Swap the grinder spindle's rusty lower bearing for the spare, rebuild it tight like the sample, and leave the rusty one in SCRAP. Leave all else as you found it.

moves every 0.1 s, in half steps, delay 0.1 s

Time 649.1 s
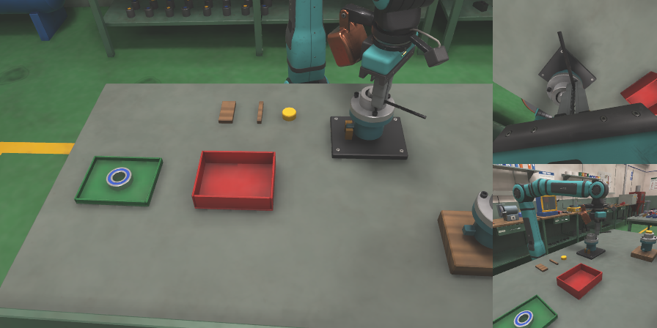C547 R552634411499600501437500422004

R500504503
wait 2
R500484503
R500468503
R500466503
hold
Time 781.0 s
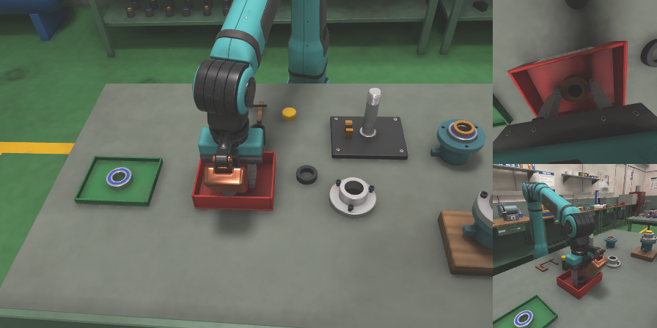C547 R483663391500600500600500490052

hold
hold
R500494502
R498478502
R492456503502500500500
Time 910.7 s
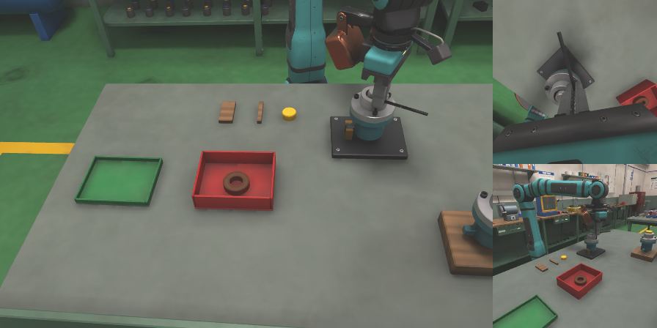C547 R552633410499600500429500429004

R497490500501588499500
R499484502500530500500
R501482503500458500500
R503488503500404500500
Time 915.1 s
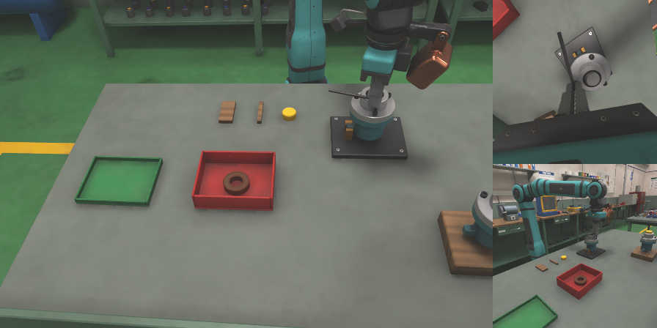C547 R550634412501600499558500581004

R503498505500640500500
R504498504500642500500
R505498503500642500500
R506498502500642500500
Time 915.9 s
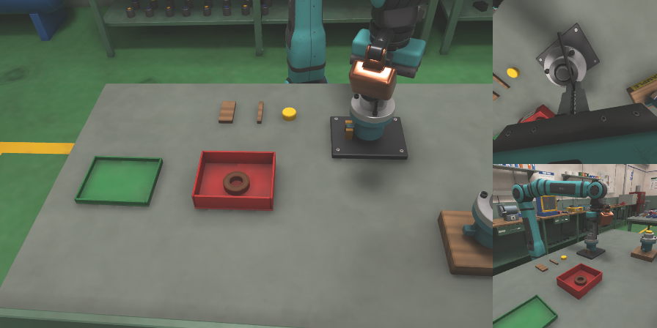C547 R552634412499600499583500444004

R503498497500642500500
R501498498500640500500
R501498498500640500500
R500498498500640500500
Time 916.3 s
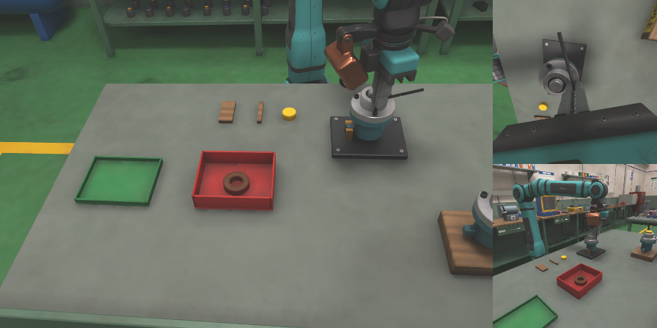C547 R552634411499600500515500401004

R498498498500642500500
R498498498500642500500
R497498499502642499500
R497496499502632499500
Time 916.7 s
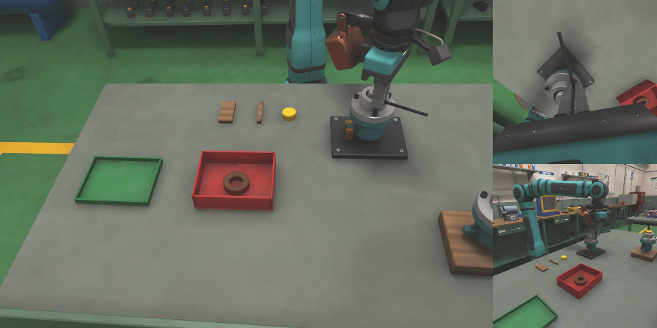C547 R552634411499600500437500422004

R497490500501586499500
R499482502500528500500
R501482503500458500500
R503488503500406500500
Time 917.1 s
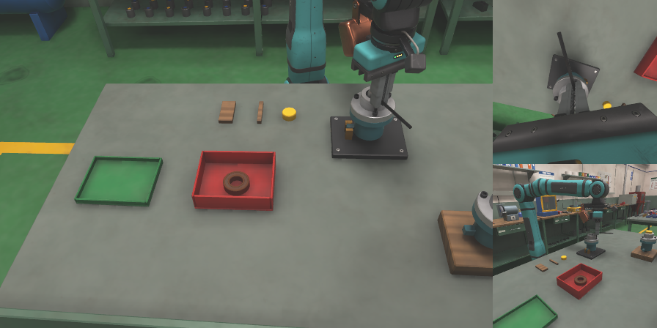C547 R552632410500600501410500456004

R502496505498374499500
R502498507498362499500
R501498507497360500500
R501498506498362501500
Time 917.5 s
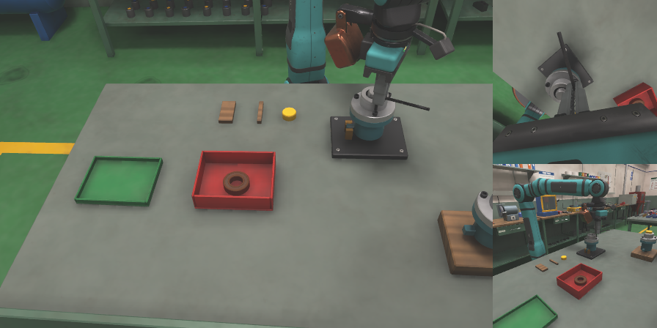C547 R552632411500600501460501408004

R500498506498362501500
R499500506500364500500
R497500506500364500500
R496500505500364500500
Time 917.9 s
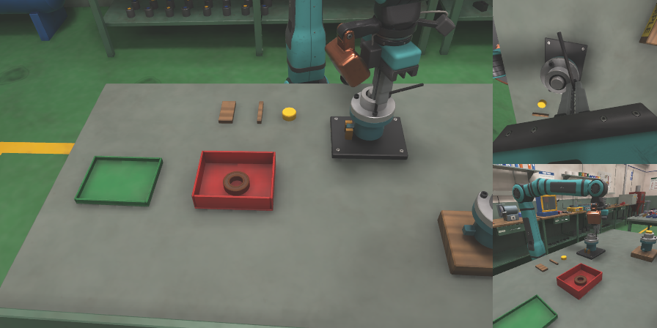C547 R552632412499600500538500408004

R497498505500362500500
R496498505500362500500
R495498504499362498500
R495498503499364498500
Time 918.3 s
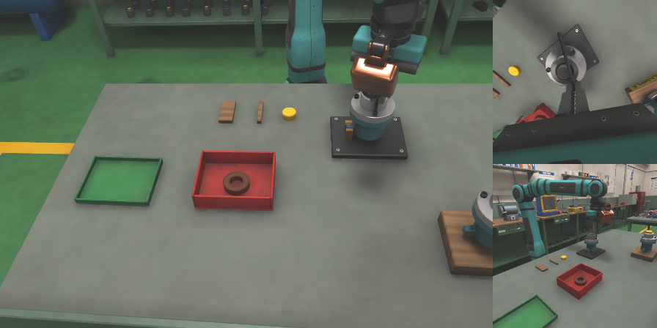C547 R551632412499600500596500473004

R495498504500364500500
R496498502500364500500
R496498499500362500500
R496498499500362500500
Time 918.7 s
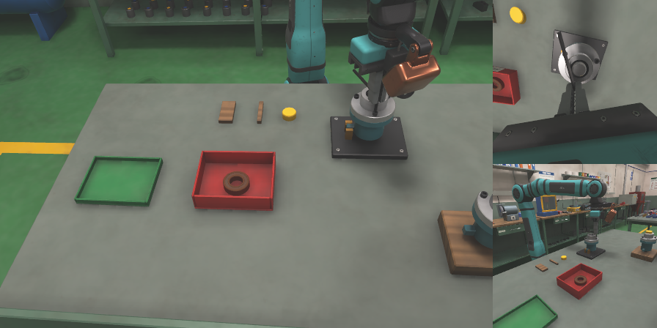C547 R551632412500600499591500541004

R497498498500362500500
R496498499500364500500
R498498497500364500500
R499498498500364500500
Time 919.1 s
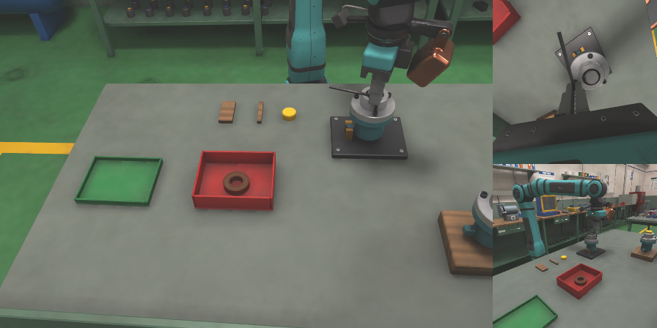C547 R550632411501600500524500597004

R501500498500362500500
R502500498502362500500
R500500498502360500500
R501500498500364500500
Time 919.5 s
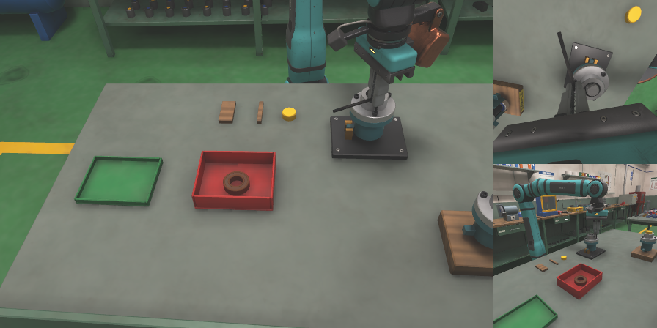C547 R550632411501600500455500589004

R501502498500400500500
R501508501500444500500
hold
hold
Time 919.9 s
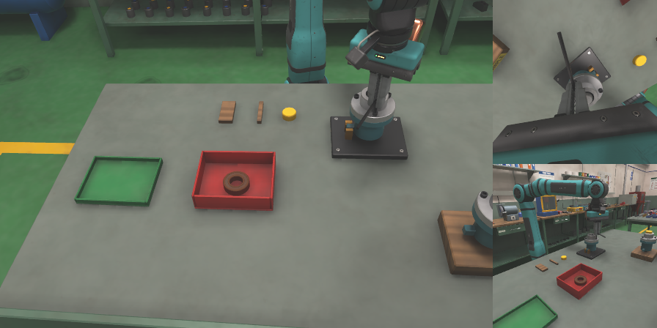C547 R551634410500600501415500553004

hold
hold
R499498503500546500500
R498498504500592500500
R496498505500626500500
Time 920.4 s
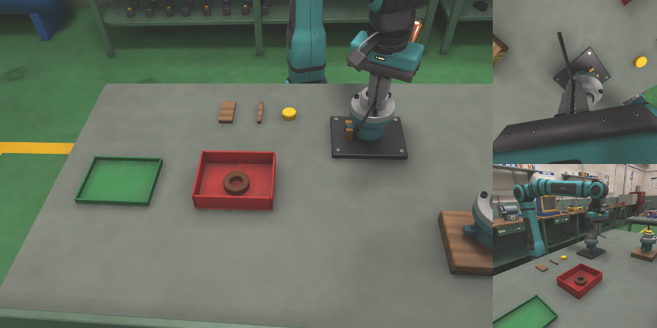C547 R551634410500600501422500563004

R497498506499636499500
R498498506498638499500
R499498506500640500500
R501498506500640500500
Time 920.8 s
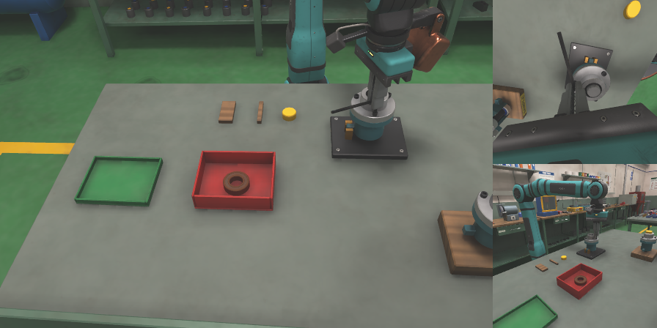C547 R550634411501600500480500598004

R500498506500640500500
R501498506498640500500
R502498506498642501500
R503498505498642501500
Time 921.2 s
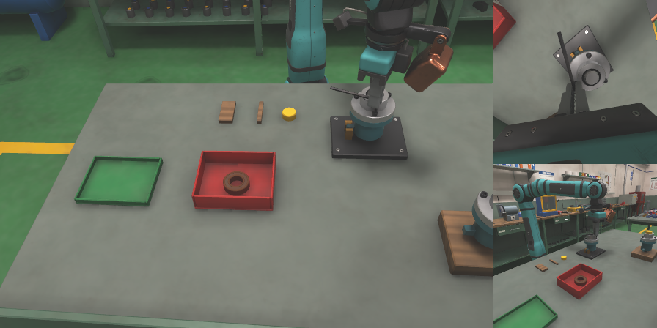C547 R550634412501600500558500582004

R504498504500642500500
R504498505500640500500
R505498504500640500500
R504498502500642500500
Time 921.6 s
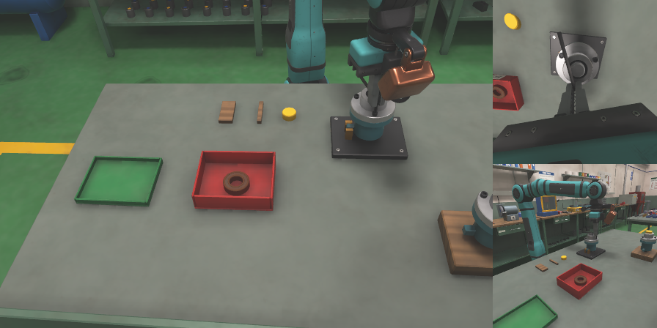C547 R551634412500600499600500503004

R504498502500642500500
R504498499500642500500
R504498498500640500500
R503498497500640500500
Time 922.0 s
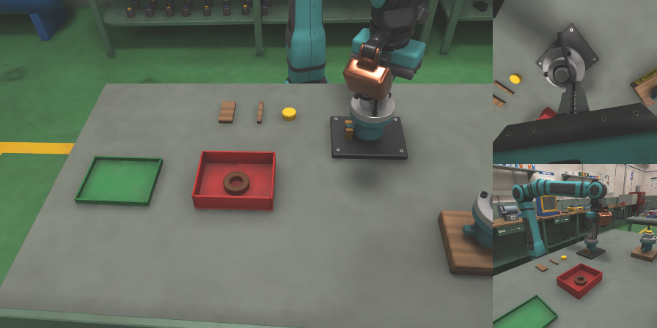C547 R552634412499600499576500435004

R502498497500640500500
R502498496500642500500
R501498498500642500500
R498498498500642500500
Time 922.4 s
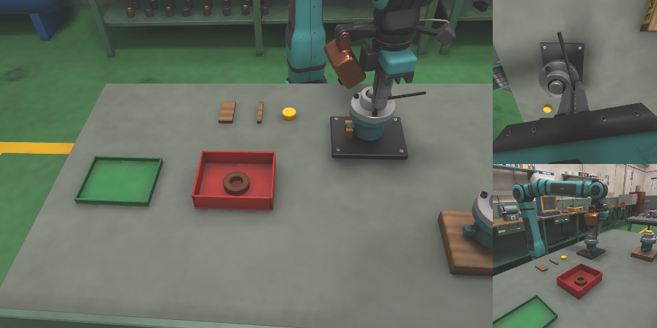C547 R552634411499600500505500400004

R498498498500642500500
R497498499500642500500
R497498499500632500500
R497490500501586499500
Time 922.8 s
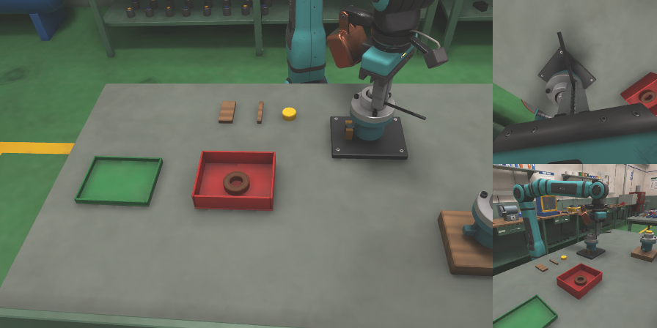C547 R552634410499600501429500429004

R499482502501528498500
R501482503501458498500
R503488503498406499500
R502496505498374499500
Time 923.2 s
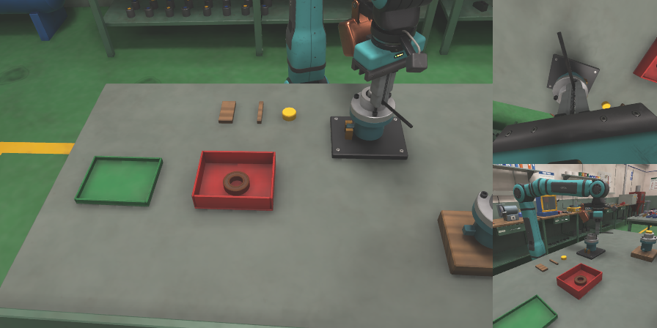C547 R552632410500600501412501452004

R502498507500362500500
R501498507498360501500
R501498506498360501500
R500498506498362501500
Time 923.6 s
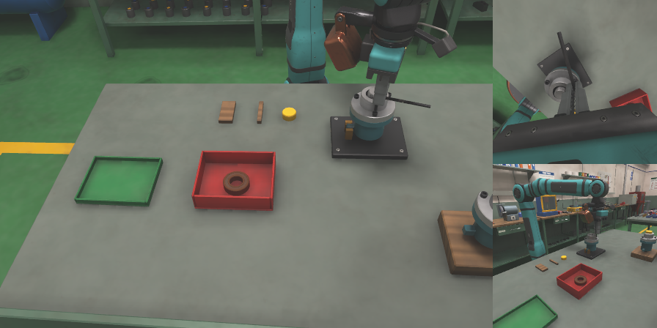C547 R552632411499600501479500402004

R499500506500364500500
R497500506500364500500
R496498505500364500500
R497498505498364499500
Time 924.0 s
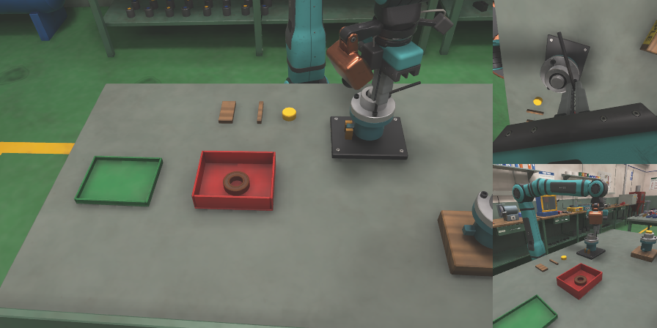C547 R552632412499600500547501412004

R496498505498362499500
R495498504500362500500
R495498503500362500500
R494498502500364500500
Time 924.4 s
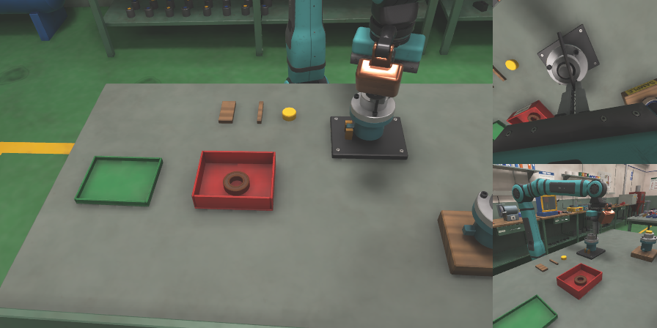C547 R551632412500600499599500483004

R494498502500364500500
R496498501500364500500
R496498501500362500500
R497498498500362500500
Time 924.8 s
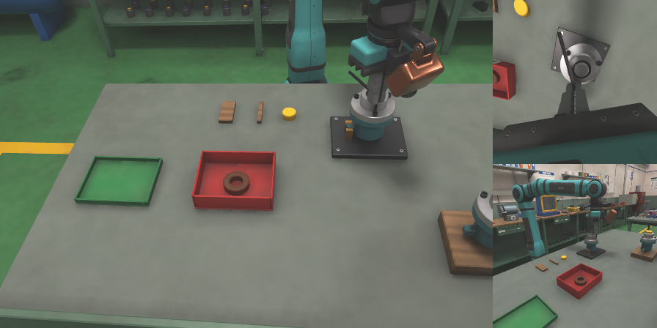C547 R551632412500600499581500559004

R497498497500362500500
R499498498500364500500
R499500498502364499500
R500500498502364500500
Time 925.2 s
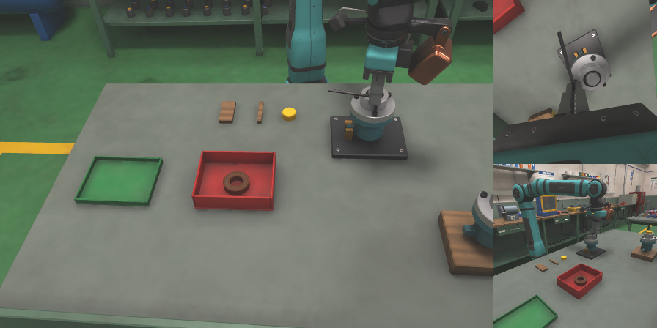C547 R550632411501600499523501597004

R502500496500362500500
R503498496500360500500
R503498499500364500500
R503504499500400500500
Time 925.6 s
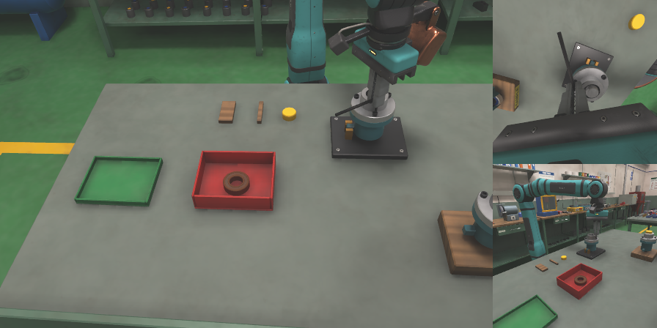C547 R550632411501600500446500584004

R500508500500444500500
R500508500
R499504503
hold
